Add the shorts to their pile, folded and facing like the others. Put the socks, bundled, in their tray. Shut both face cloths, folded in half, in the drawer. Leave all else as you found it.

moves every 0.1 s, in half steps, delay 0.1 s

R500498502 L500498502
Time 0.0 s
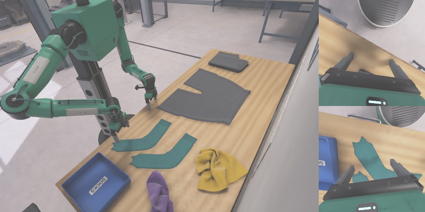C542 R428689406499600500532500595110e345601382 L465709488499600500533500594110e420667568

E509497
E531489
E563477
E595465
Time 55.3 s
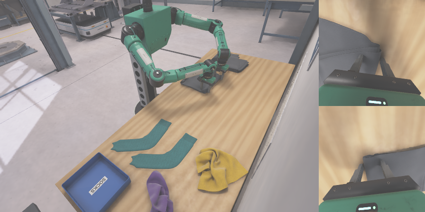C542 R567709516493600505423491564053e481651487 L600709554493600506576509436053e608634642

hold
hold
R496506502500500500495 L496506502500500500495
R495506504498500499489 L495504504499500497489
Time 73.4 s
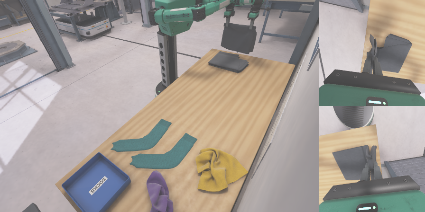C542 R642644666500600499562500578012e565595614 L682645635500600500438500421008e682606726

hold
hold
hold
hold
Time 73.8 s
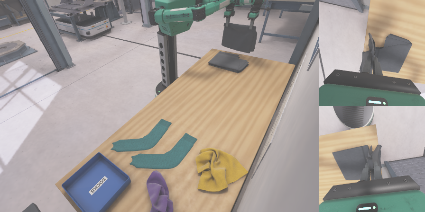C542 R642644666501600499562500578012e565595613 L682645635500600500438500421008e682606726

hold
hold
hold
hold
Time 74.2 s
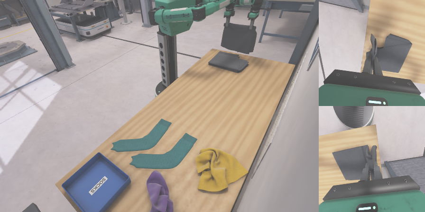C542 R642644666500600499562500578012e565595613 L682645635500600500438500421008e682606726

hold
hold
hold
hold
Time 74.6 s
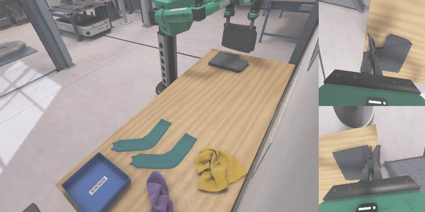C542 R642644666500600499562500578012e565595613 L682645635500600500438500421008e682606726

hold
hold
hold
hold
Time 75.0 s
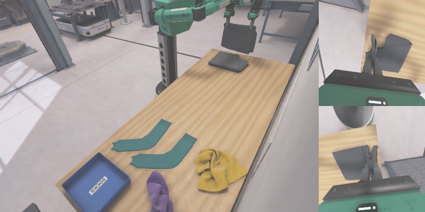C542 R642644666500600499562500578012e565595613 L682645635500600500438500421008e682606726

hold
hold
hold
hold
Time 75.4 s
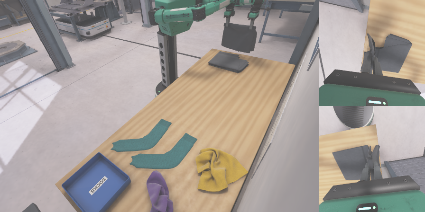C542 R642644666500600499562500578012e565595613 L682645635500600500438500421008e682606726

hold
hold
hold
hold
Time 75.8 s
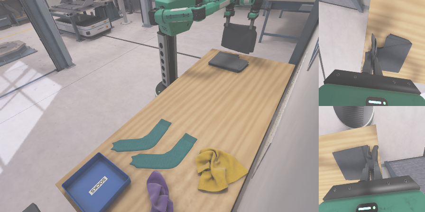C542 R642644666500600499562500578012e565595613 L682645635500600500438500421008e682606726

hold
hold
hold
hold
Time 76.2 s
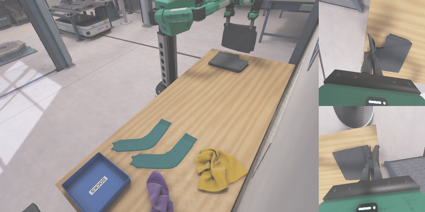C542 R642644666500600499562500578012e565595613 L682645635500600500438500421008e682606726

hold
hold
hold
hold
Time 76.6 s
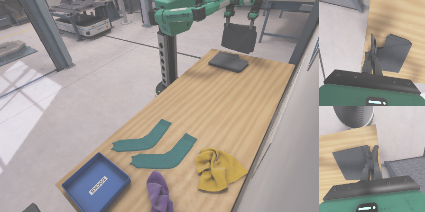C542 R642644666500600499562500578012e565595613 L682645635500600500438500421008e682606726

hold
hold
hold
R485514492500500502500 L490512489498500500500
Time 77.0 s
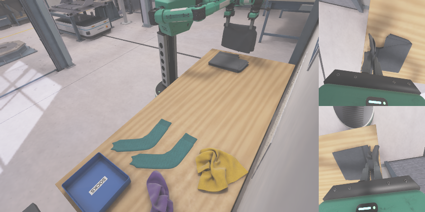C542 R642644666500600499562500578012e565595613 L682645635500600500438500421008e682606726

R478530482497500503500 L483528479496500501500
R475534475497498503500 L478534472496500501500
R473532475497498503500 L476532471495500503500
R469532469497500505500e486512476 L473530468493500502500
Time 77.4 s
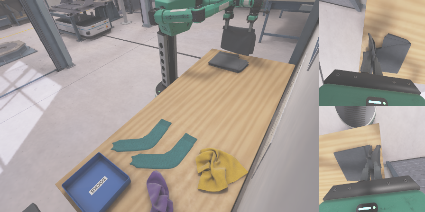C542 R639652661498600497562503579012e563599609 L679653630498600498438497422008e682609723

R465528466494500507500e484508475 L468528463491500504500
R464526464492500506500e482506475 L467524461491500504500
R462528461492500506500 L467526461492498506500
R464528462492498506500 L467528461490498506500e495516472
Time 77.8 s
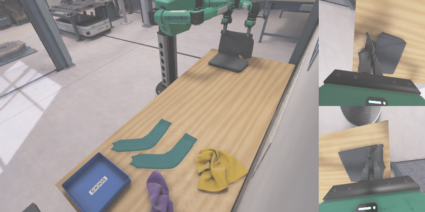C542 R633658654495600492562509578012e559600603 L673658623495600493438491422008e681613718

R466530464492498508500 L471530462490500506500e495512478
R467532469492500508500 L472530466490500506500e495518480
R468534471492500508500 L473532468490500508500
R469534469492500508500 L474532466488500507500
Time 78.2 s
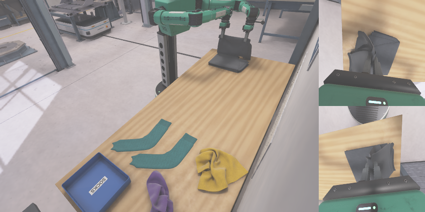C542 R627665646490599486561517577012e556602600 L667666615489599487439483423008e680617714

R469534469492500508500 L474534466488498505500
R469534469492498508500 L474532466490498506500
R468534471492498508500 L473532468490500508500
R470534472489500510500 L475532469488500507500
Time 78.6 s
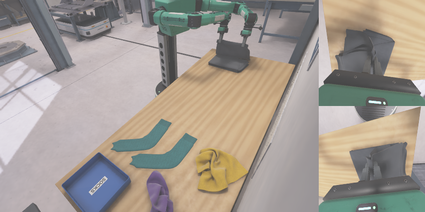C542 R622673639485597480560525576011e554605597 L662674608484597480440475424008e678622711

R472534474489500510500 L475532469488498507500
R472534474489498510500 L476532471488498507500
R472534474489498510500e500506498 L476532471488500507500
R472534474489500510500 L476532471487500509500
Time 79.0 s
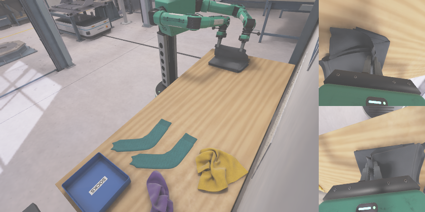C542 R617681633479594472558535573011e554607597 L657681602478594473442465427008e677628709

R472534474489500510500 L478532472487498509500
R473534475489500510500 L478532472488498507500
R473532475489500510500 L478530472488498507500
R475528477491500510500 L480526474488498507500
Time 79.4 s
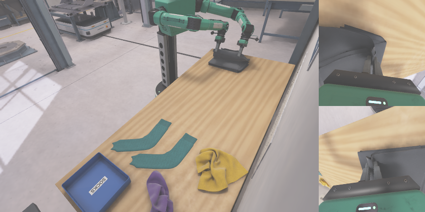C542 R612689627472589463555546569011e554609597 L651690595472589464445455430008e675635707

R474526479491500510500 L481524477488500507500e490522491
R476524479490498508500 L481522477488500507500e490520491
R476524481490498508500 L481522477490498508500
R476524481491500510500 L483522477490498508500
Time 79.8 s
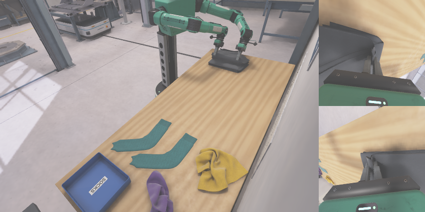C542 R608694622468585458553553566011e555612598 L648695591467585459447447434008e673639706

R478522482491500510500 L485520480490498508500
R484514490 L489510487493498504500
hold
L497500495
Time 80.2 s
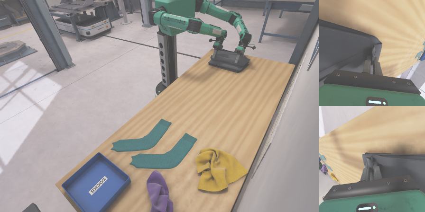C542 R606697620465581453550559563011e555613598 L646698588464581454450442436008e671642705

hold
hold
hold
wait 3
R490504498512500495500 L495500495508500492500
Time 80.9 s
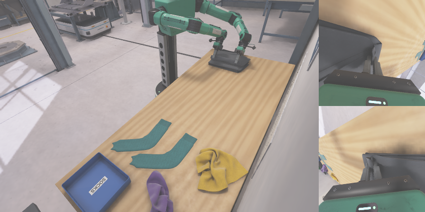C542 R606697620465582454551558564011e555613598 L646699588464582455449443436008e671643705

R490504498522500485500 L495500495519500484500
R488502497528500480500e453502451 L495500495526498480500
R490502498528500480500e450502452 L495498495526498478500
R492500500528500480500 L497496497526498478500
